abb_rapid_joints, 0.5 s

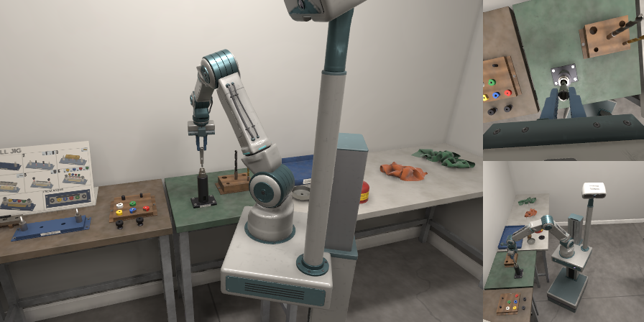R joints 18 27 -37 102 18 47 6, 412 -393 278, 7 -16 -98, -93 -38 -1, 17. Torso joints 582. Base. Camera -27 914 801, 18 -90 -39, -98 -20 1
MoveAbsJ [18.2,26.7,-36.9,102.5,18.0,46.8,5.7], vmax, fine, tool0;
g_MoveTo 17.5;
Set_torso [581.7];
Set_base [0.0,0.0,0.0];

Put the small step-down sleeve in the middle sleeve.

MoveAbsJ [18.1,27.8,-36.8,103.0,18.1,45.5,6.1], vmax, fine, tool0;
g_MoveTo 0.0;
Set_base [-0.1,0.0,0.0];
